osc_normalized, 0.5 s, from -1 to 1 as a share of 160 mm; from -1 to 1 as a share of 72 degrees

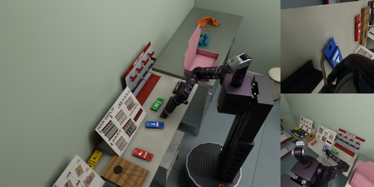R 475 -50 64, 60 -35 -71, 24 94 -26, 0, tips 15 32 90, 16 46 91, 5 36 58, -9 34 51, -18 34 46. Base. Camera 328 1053 1527, 20 -63 -75, -97 -22 -6

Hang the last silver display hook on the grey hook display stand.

[0.474, -0.177, 0.414, 0.000, 0.000, 0.000, 0.99, 0.000, 0.000, 0.000, 0.000, 0.000, 0.000, 0.000, 0.000, 0.000, 0.000, 0.000, 0.000, 0.000, 0.000, 0.000, 0.000, 0.000, 0.000]
